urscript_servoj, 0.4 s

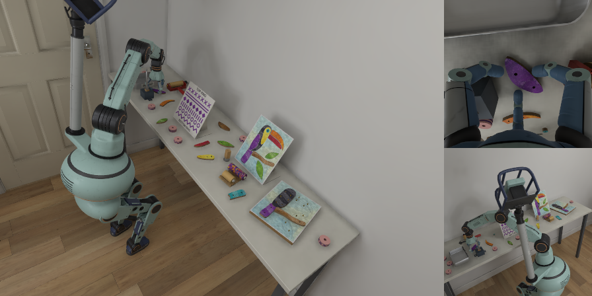R joints -35 40 71 -8 61 83, 487 342 10, 0 -1 -100, 70 -71 0, 52, tips 0 -34 135, 29 17 135, -29 17 134. Torso joints 157. Base. Camera -559 -1030 981, 63 45 -63, 67 -73 15
servoj([-0.6023, 0.6941, 1.2312, -0.1311, 1.0614, 1.4521])
rq_move(163)
set_thumb([0.000, -0.034, 0.135])
set_index([0.029, 0.017, 0.135])
set_middle([-0.029, 0.017, 0.134])
set_torso([0.157])
set_base([0.000, 0.000, 0.0000])

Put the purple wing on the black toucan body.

servoj([-0.6008, 0.7036, 1.2371, -0.1318, 1.0454, 1.4526])
rq_move(162)
set_middle([-0.029, 0.017, 0.135])
